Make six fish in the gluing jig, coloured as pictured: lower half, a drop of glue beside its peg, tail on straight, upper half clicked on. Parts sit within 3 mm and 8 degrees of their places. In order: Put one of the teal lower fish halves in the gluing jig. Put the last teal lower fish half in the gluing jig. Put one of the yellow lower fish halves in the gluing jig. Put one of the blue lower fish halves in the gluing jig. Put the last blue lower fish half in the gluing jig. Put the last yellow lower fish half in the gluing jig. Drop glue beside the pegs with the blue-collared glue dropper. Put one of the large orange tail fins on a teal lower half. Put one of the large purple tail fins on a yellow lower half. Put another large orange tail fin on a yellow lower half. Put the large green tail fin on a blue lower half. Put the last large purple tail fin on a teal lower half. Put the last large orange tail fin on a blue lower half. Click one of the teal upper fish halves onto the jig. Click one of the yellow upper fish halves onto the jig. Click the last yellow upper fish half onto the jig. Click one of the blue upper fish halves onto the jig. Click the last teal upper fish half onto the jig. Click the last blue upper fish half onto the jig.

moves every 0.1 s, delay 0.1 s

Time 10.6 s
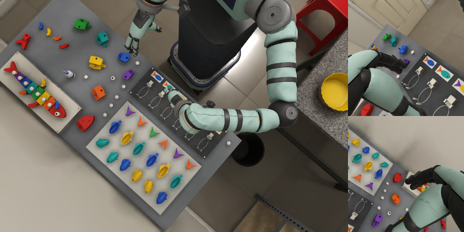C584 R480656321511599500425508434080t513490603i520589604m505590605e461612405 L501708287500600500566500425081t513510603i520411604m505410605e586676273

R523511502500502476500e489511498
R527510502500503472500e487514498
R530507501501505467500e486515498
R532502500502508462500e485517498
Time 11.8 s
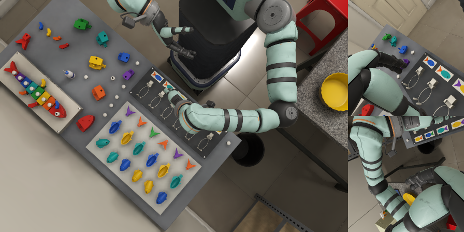C584 R509640313587471459520595475080t513490603i520589604m505590605e442634406 L501708287500600500566500425081t513510603i520411604m505410605e586676273

R449479477526525439500e484532507
R439492478529525439500e485532510
R434508482532523439500e486533512
R433525486534521439500e488532511
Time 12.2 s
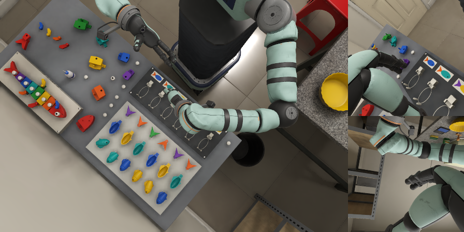C584 R484633301519448417585551488080t513490603i520589604m505590605e436646410 L502709287500600500566500425081t513510603i520411604m505410605e586675273

R436539492535520440500e490530512
R444552499536517441500
R455560507536515443500
R467563515535514446500e494528514
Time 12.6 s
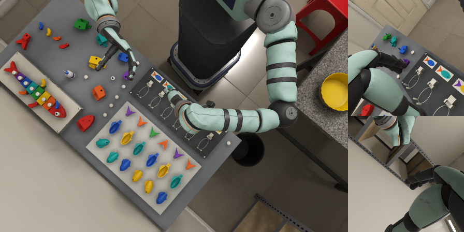C584 R456654297470508405592476469080t513490603i520589604m505590605e431659416 L501708287500600500566500425081t513510603i520411604m505410605e586676273

R475565523536513455500e495524515
R480562532536511471500e496514518
R486555539536507484500e497507518
R492547544534503489500e498504516
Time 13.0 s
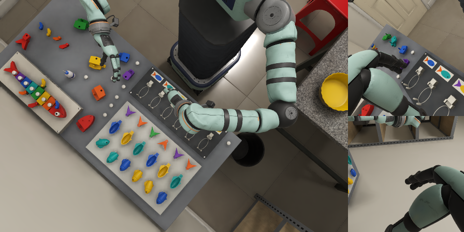C584 R445685309476571434561458433080t513490603i520589604m505590605e429668423 L501708287500600500566500425081t513510603i520411604m505410605e586676273

R498539546531499490500e499504514
R502531545527496491500e499504512
R504524543524495493500e499503510
R505518539521494494500e500502508
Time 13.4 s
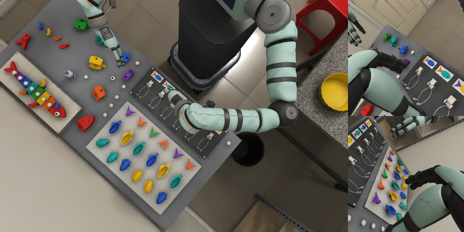C584 R444702330489595471558483421080t513490603i520589604m505590605e428670431 L501708287500600500566500425081t513510603i520411604m505410605e586676273

R506511534517494494500e500502506
R506507529514494495500e500502505
R504505523510495496500e500502503
R503502516507496498500e500500501
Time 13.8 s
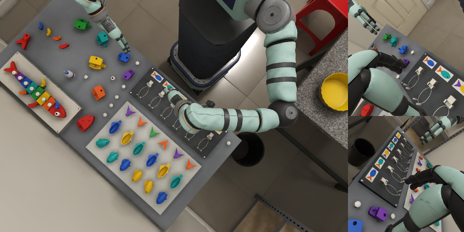C584 R446708345498600495564497423080t513490603i520589604m505590605e428671435 L501708287500600500566500425081t513510603i520411604m505410605e586676273

R502501510505498499500
hold
R501498501
hold
hold
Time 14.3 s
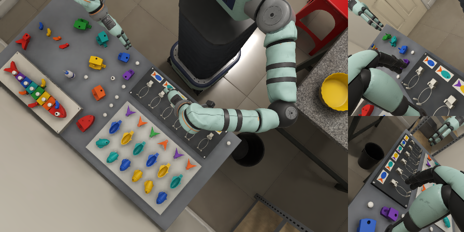C584 R447709348500600500566500425080t513490603i520589604m505590605e428671437 L501708287500600500566500425081t513510603i520411604m505410605e586676273

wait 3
R501497501
hold
R501498502
hold
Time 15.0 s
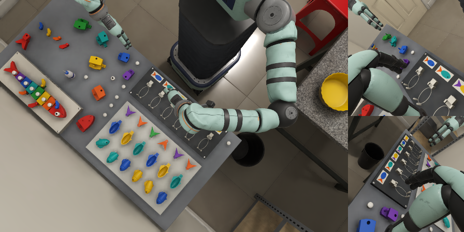C584 R447708348500600500566500425080t513490603i520589604m505590605e428670437 L501708287500600500566500425081t513510603i520411604m505410605e586676273

hold
B501501501
B506507503
B515517508
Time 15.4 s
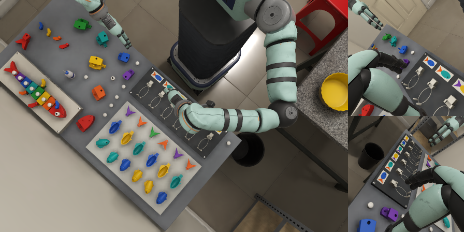C584 R447708348500600500566500425080t513490603i520589604m505590605e428670436 L501708287500600500566500425081t513510603i520411604m505410605e587676273

B524527513
B531535517
B536541520
B539544522
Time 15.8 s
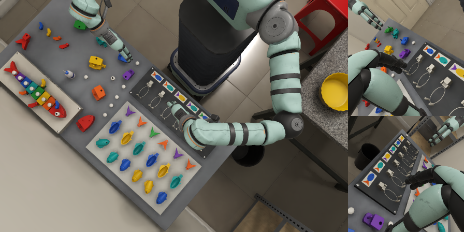C584 R449708330500600500568500427080t513490603i520589604m505590605e427671416 L506708271500600500569500428081t513510603i520411604m505410605e591676259

B540545523
B538543522
B534538519
B528531515
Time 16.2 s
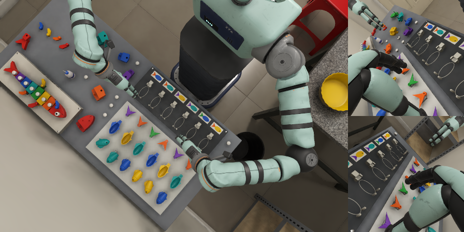C584 R455709296500600500573500432080t513490603i520589604m505590605e426670382 L515709240500600500574500432081t513510603i520411604m505410605e602676236

B520523511
B511513507
hold
hold
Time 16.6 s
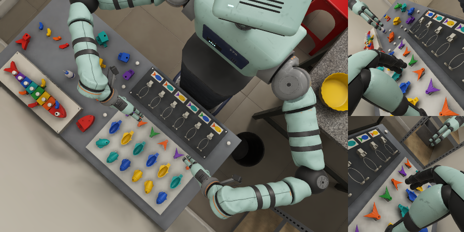C584 R459709278500600501576501435080t513490603i520589604m505590605e427670364 L522709224500600501576500435081t513510603i520411604m505410605e608676224

hold
hold
hold
hold
